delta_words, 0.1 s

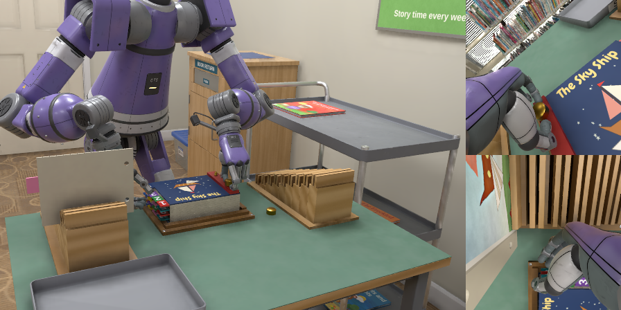R -189 446 1021, 86 50 -11, -49 87 6, 27, tips 15 26 124, 21 68 125, 4 68 125, -12 69 122. L 13 467 1155, 1 100 2, -36 -1 93, 19, tips 17 -24 106, 18 -70 108, 7 -45 63, -10 -42 57. Base. Camera 538, 1 31 95, 100 -4 0

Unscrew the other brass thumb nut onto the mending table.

R right 0 open 1t500500500i500501500m500500500r500500500 L up 1 near 2 cw 30 tipleft 1 close 1t500500500i499500500m500502507r500501505 B500500500
